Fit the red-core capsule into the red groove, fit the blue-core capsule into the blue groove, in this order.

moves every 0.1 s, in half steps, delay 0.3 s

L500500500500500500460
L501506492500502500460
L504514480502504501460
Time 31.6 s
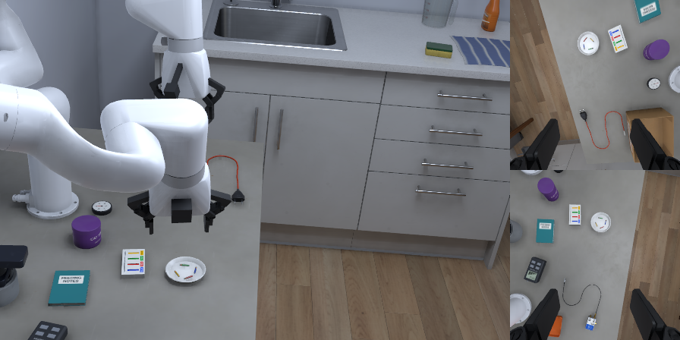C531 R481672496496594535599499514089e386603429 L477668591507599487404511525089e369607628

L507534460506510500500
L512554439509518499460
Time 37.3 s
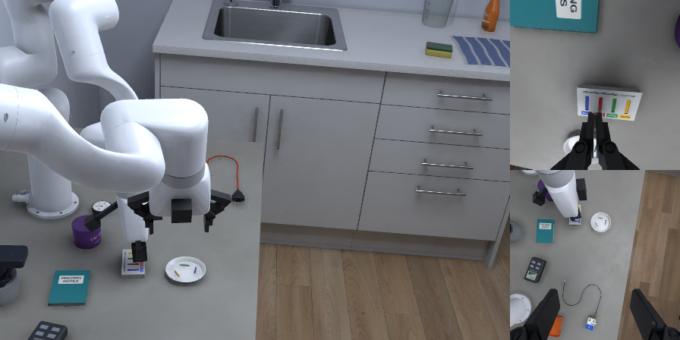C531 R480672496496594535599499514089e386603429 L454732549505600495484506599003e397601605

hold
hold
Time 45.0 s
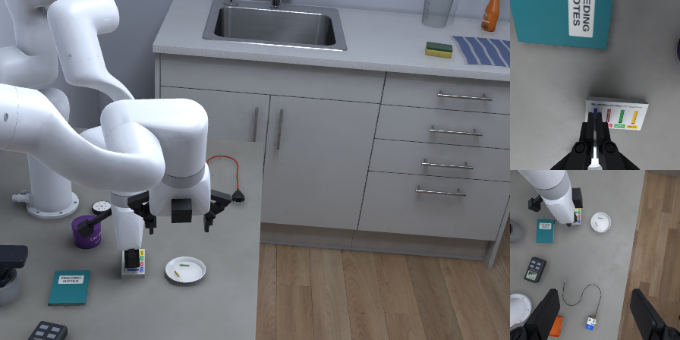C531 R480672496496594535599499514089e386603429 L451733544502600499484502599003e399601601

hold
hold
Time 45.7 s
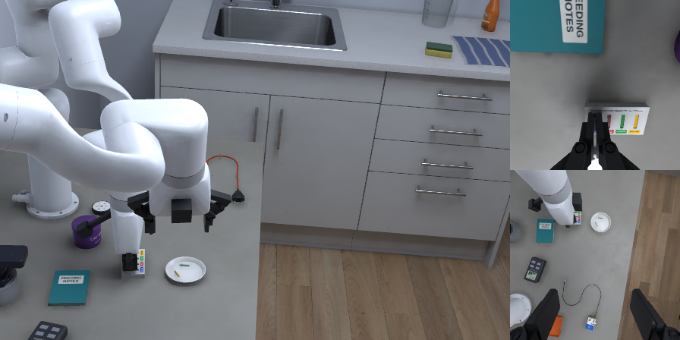C531 R480672496496594535599499514089e386603429 L450735544500600500488500599003e400601599

hold
hold
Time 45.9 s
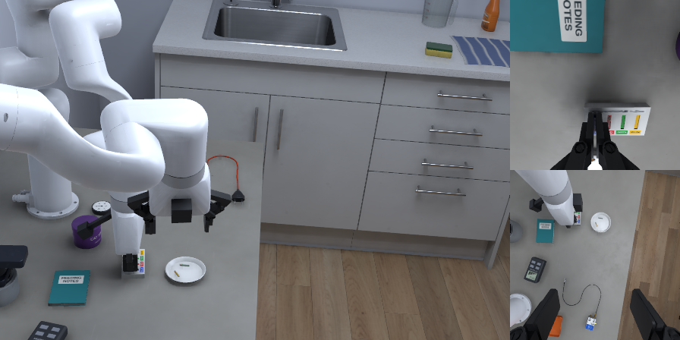C531 R480672496496594535599499514089e386603429 L450735544500600500488500599003e401601598

hold
hold
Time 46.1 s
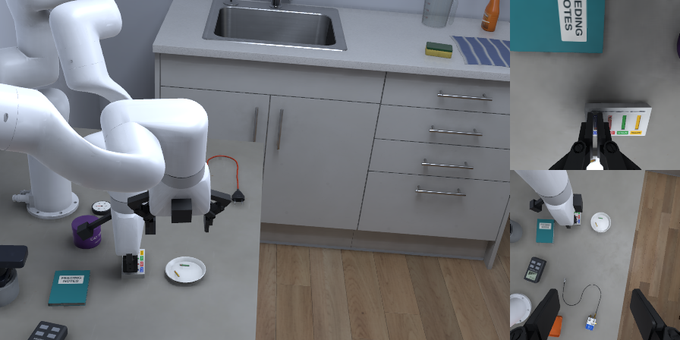C531 R480672496496594535599499514089e386603429 L450735544500600500488500599008e401601598

hold
hold
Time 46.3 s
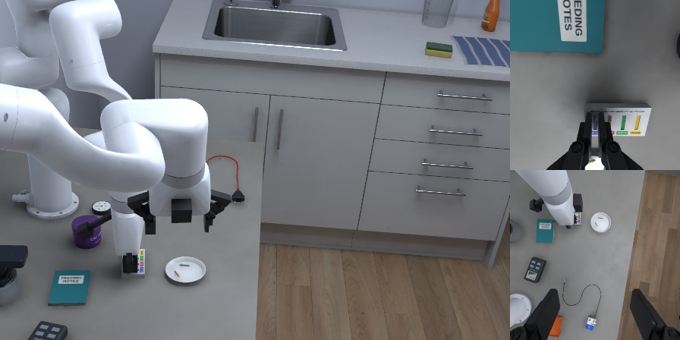C531 R480672496496594535599499514089e386603429 L450735544500600500488500599008e401601598

L500492500
L500482500500500500540
L500474500500500500540
L500468500500500500540
L501456498499500497540
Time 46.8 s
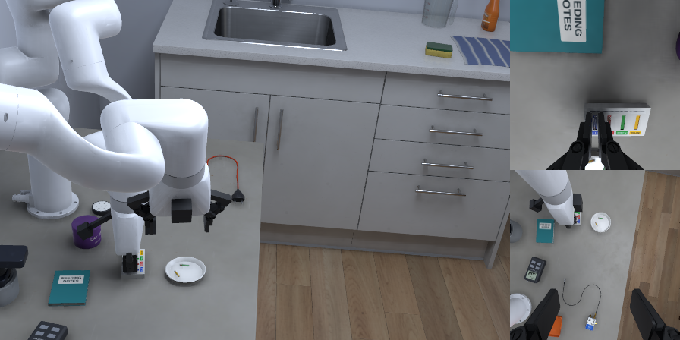C531 R480672496496594535599499514089e386603429 L450735544500600500488500599008e401601598

L501442498497500497540
L500436500497500497540
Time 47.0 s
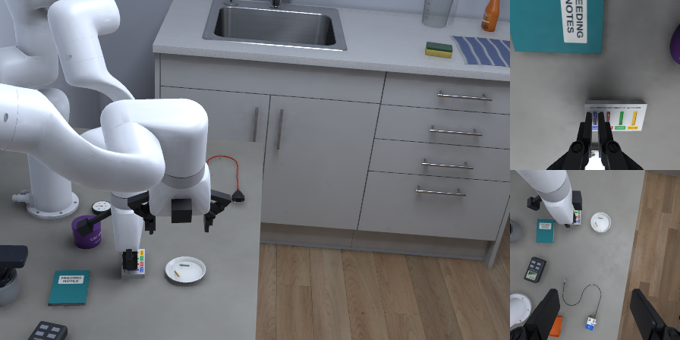C531 R480672496496594535599499514089e386603429 L450732544500600500488500599008e399601601

L500434500496500499540
L500438500498500499540
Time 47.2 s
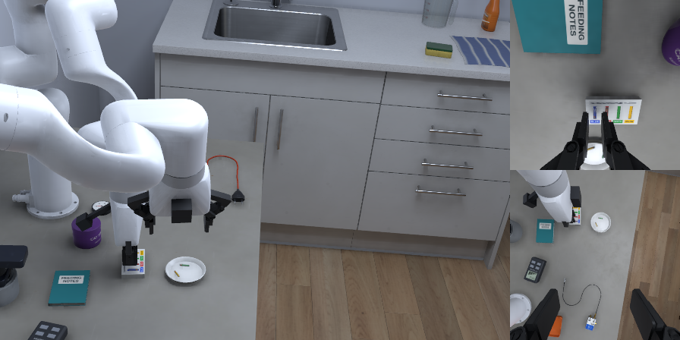C531 R480672496496594535599499514089e386603429 L450728544501600499488501599021e396601605

L500442500500500500540e480506542
L500454500500500500533
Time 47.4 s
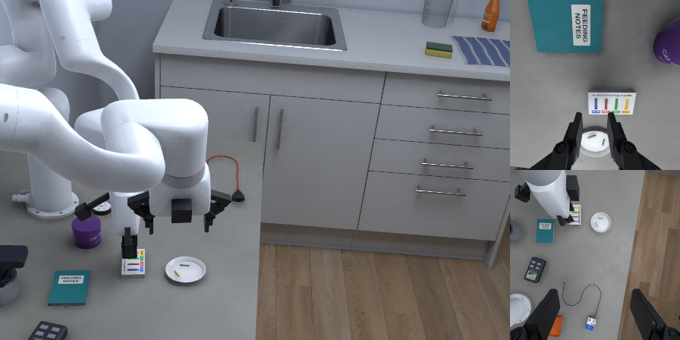C531 R480672496496594535599499514089e386603429 L450721544503600498488503599038e392601611

L503464499
L500480500
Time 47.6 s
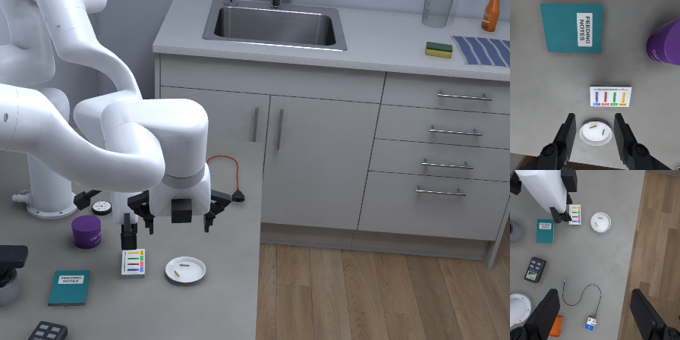C531 R480672496496594535599499514089e386603429 L450715544503600496488504599056e389601616

L501490498
hold
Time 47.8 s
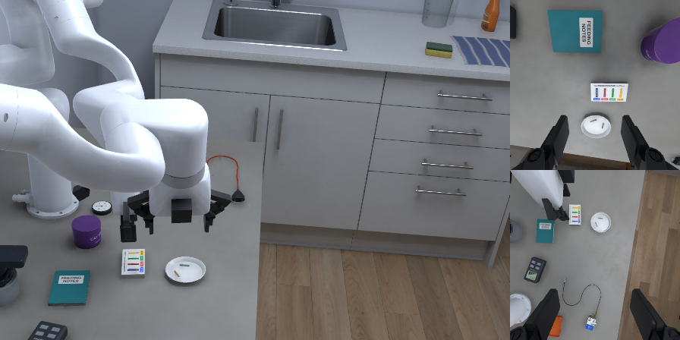C531 R480672496496594535599499514089e386603429 L451709544504600496488504599074e387602620

hold
hold
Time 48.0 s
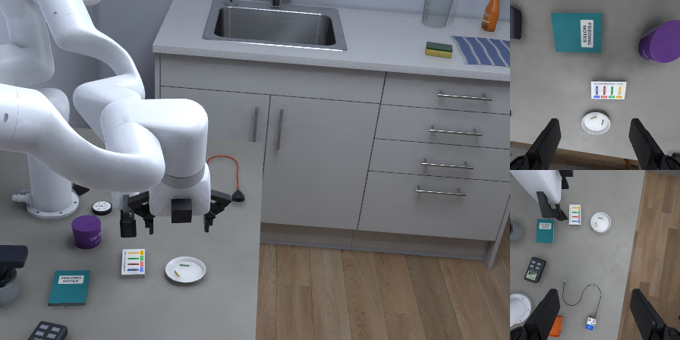C531 R480672496496594535599499514089e386603429 L451707544503600496488504599089e386602621

hold
hold
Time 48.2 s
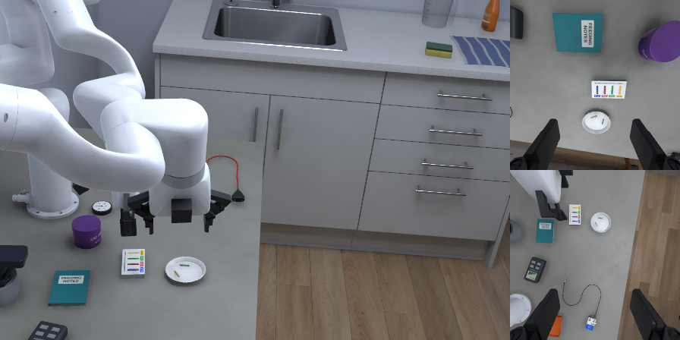C531 R480672496496594535599499514089e386603429 L451707544503600496488504599089e386602621

hold
hold
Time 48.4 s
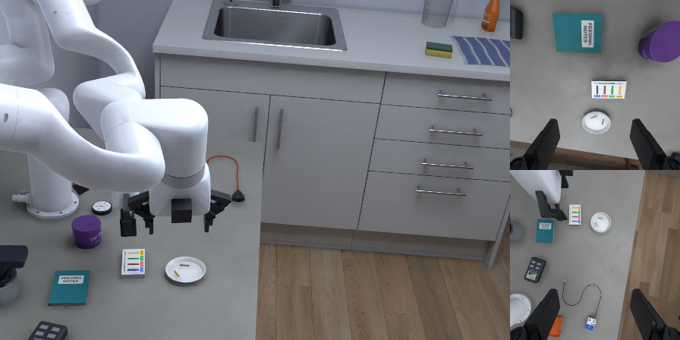C531 R480672496496594535599499514089e386603429 L451707544503600496488504599089e386602621

hold
hold
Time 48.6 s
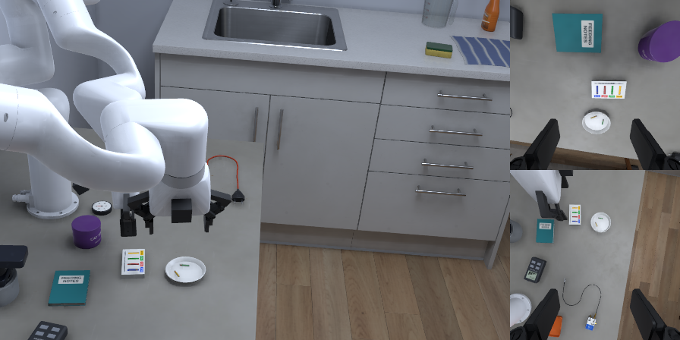C531 R480672496496594535599499514089e386603429 L451707544503600496488504599089e386602621

hold
hold
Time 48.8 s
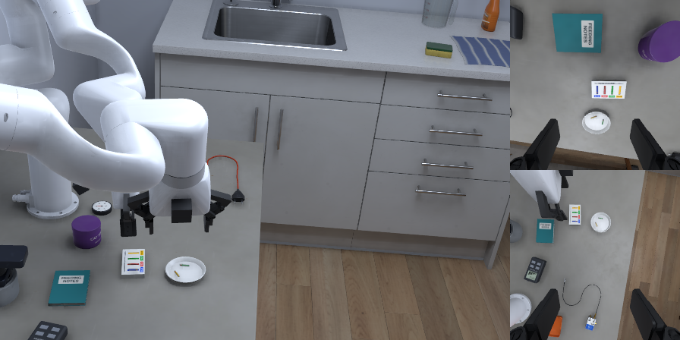C531 R480672496496594535599499514089e386603429 L451707544503600496488504599089e387602621

done
